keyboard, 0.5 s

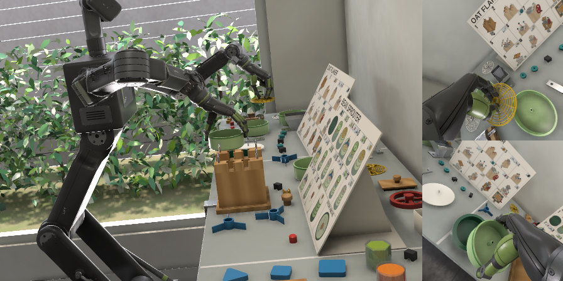R -8 452 1734, 0 100 0, 99 0 12, 96, tips 15 -17 120, 21 110 122, 4 108 125, -12 105 122, -28 103 103. L 161 437 2255, -1 100 0, -97 -1 23, 10, tips 15 -33 124, 24 -58 126, 6 -56 125, -10 -43 56, -22 -42 51. Base. Camera 583, -3 26 97, 99 13 0

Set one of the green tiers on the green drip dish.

R> d16 f5 w19 q4 x1 L> x10
